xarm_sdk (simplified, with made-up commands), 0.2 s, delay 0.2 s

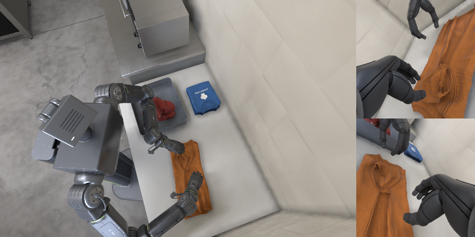R 468 -101 107, 6 17 -98, 30 94 18, 40, tips 13 13 104, 18 65 105, 3 66 105, -11 66 102, -23 67 92. L 375 49 103, 23 4 -97, -91 35 -20, 22, tips 13 -22 105, 17 -56 106, 3 -57 105, -10 -57 102, -24 -59 92. Base. Camera 448 -218 1208, -7 39 -92, 100 5 -5
right.set_servo_cartesian([467.6, -101.2, 107.2, 169.8, 0.3, 162.0])
right.set_gripper_position(417)
right.move_thumb(12.7, 13.3, 104.3)
right.move_index(17.7, 65.4, 105.0)
right.move_middle(3.1, 65.5, 105.0)
right.move_ring(-10.5, 65.8, 102.1)
right.move_little(-23.2, 67.4, 92.0)
left.set_servo_cartesian([375.5, 48.6, 103.1, -168.5, 6.9, -109.7])
left.set_gripper_position(234)
left.move_thumb(12.9, -22.0, 104.6)
left.move_index(17.3, -56.5, 105.8)
left.move_middle(3.0, -57.0, 105.1)
left.move_ring(-10.4, -56.9, 102.3)
left.move_little(-23.5, -58.6, 91.8)
base.move(0.0, 0.0, 0.0)

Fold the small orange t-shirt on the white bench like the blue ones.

right.set_servo_cartesian([467.5, -101.2, 107.2, 169.8, 0.3, 162.0])
right.set_gripper_position(421)
right.move_thumb(12.8, 12.7, 104.2)
right.move_index(17.7, 64.9, 105.0)
right.move_middle(3.2, 65.0, 104.9)
right.move_ring(-10.5, 66.0, 102.1)
right.move_little(-23.1, 67.6, 92.0)
left.set_servo_cartesian([375.8, 48.1, 106.7, -168.1, 7.3, -109.6])
left.set_gripper_position(233)
left.move_thumb(12.6, -21.2, 104.7)
left.move_index(17.2, -57.1, 105.5)
left.move_middle(3.0, -56.9, 105.1)
left.move_ring(-10.3, -56.9, 102.3)
left.move_little(-23.7, -57.9, 91.8)
base.move(-0.2, 0.0, 0.0)
